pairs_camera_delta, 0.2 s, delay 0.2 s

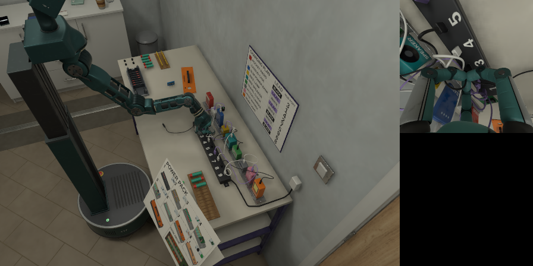R 37 -6 1612, 19 57 80, -75 -44 49, 0, tips 0 -9 136, 7 4 136, -7 4 137. Base. Camera 1298, 1 -64 -77

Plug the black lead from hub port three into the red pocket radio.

position x=+0 y=+1 z=+2 grip=+20 thumb thumb_x=+0 thumb_y=-9 thumb_z=+0 index index_x=+8 index_y=+4 index_z=+1 middle middle_x=-8 middle_y=+5 middle_z=+0 | base forward=+0 left=+0 turn_left=+0.0
